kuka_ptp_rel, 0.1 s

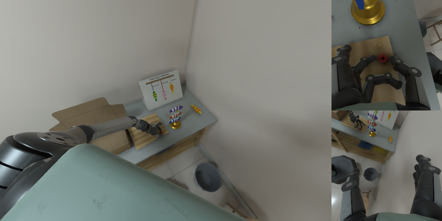R joints 64 116 -62 114 -46 44 126, 414 -467 549, 50 58 -65, 87 -35 35, 126, tips 0 -75 145, 23 74 147, 0 74 147, -23 74 147. L joints 18 45 -52 76 -31 -6 120, 506 236 32, 36 -46 -81, -80 -60 -1, 28, tips 0 13 145, 23 -84 142, 0 -32 146, -23 22 97. Torso joints 927. Base. Head 23 52. Camera 123 28 887, 57 24 -78, 39 -92 0

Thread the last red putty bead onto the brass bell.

L: PTP_REL {A1 0.17, A2 -0.16, A3 -0.30, A4 -0.48, A5 0.19, A6 0.26, A7 -0.10}
L: GRIP(28.6)
